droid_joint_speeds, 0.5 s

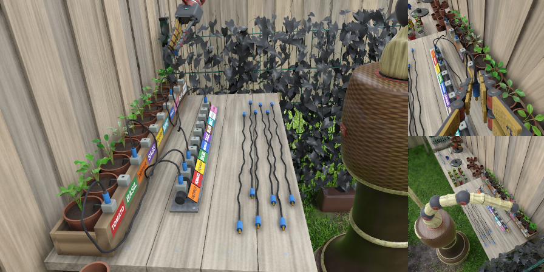R joints 29 40 24 53 50 75 66, 783 -175 336, 31 68 -67, 91 -41 0, 12. Torso joints 313. Base. Camera 524 1026 579, 13 -88 -45, -99 -11 -7

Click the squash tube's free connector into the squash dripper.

[-0.20, -0.39, 0.61, 0.57, 1.28, -0.43, -0.82, 1.00, 0.000, 0.000, 0.000, 0.000]
